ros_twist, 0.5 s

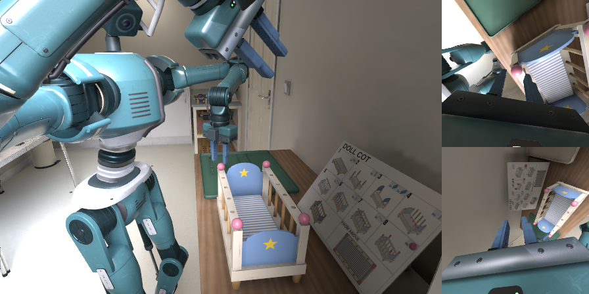R 480 -264 1343, 53 59 -61, -43 -43 -79, 26. L 307 103 1016, 0 0 -100, 92 -40 0, 37. Base. Camera 504 -654 1352, -23 91 -35, 97 25 0

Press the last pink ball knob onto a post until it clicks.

right_twist: {linear: {x: 0.000, y: 0.000, z: 0.000}, angular: {x: 0.00, y: 0.00, z: 0.00}}
right_gripper: {position: 0.026}
left_twist: {linear: {x: -0.086, y: -0.034, z: 0.135}, angular: {x: 0.00, y: 0.00, z: 0.00}}
left_gripper: {position: 0.037}
cmd_vel: {linear: {x: 0.000, y: 0.000}, angular: {z: 0.000}}
